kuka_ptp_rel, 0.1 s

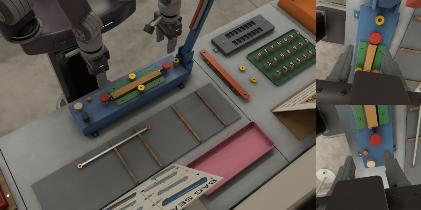R joints -28 8 24 124 -1 24 -61, 306 -57 187, 0 -1 -100, 100 0 0, 54. L joints 6 1 29 128 -1 23 86, 305 214 187, -1 0 -100, 100 1 -1, 54. Torso joints 733. Base. Camera 868 -244 973, -40 32 -86, 56 83 5

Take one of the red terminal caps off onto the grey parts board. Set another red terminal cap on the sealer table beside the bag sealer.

R: PTP_REL {A1 -0.12, A2 0.15, A3 -0.09, A4 0.04, A5 0.00, A6 -0.10, A7 0.12}
L: PTP_REL {A1 -0.09, A2 -0.06, A3 0.18, A4 -0.05, A5 0.00, A6 -0.08, A7 0.09}
SET_torso({t1 -7.9})
